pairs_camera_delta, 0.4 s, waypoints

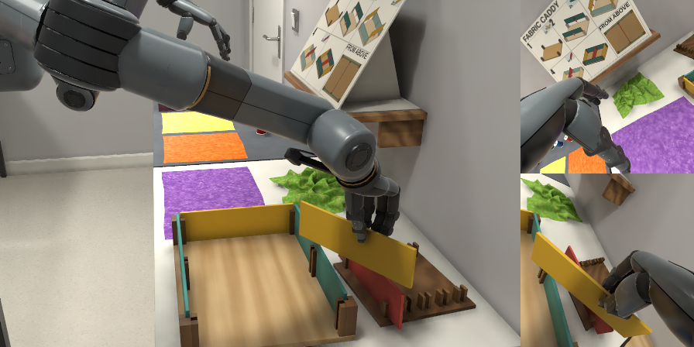R 174 97 903, 3 91 42, 65 -34 68, 0, tips 17 38 123, 24 55 125, 6 53 124, -13 51 121. L -139 -273 1264, 0 92 38, -96 10 -25, 96, tips 17 13 122, 29 -106 123, 6 -107 125, -18 -107 121. Base. Camera 1416, 0 -92 -38

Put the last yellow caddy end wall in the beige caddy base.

R: position x=-66 y=+13 z=-39 rotation rx=+1.0 ry=-28.0 rz=-11.2 grip=+1 thumb thumb_x=+4 thumb_y=+29 thumb_z=-14 index index_x=-1 index_y=-17 index_z=-8 middle middle_x=+0 middle_y=-6 middle_z=-3 ring ring_x=+1 ring_y=-5 ring_z=-2 | L: position x=+0 y=+0 z=+0 | base forward=+0 left=+0 turn_left=+0.0
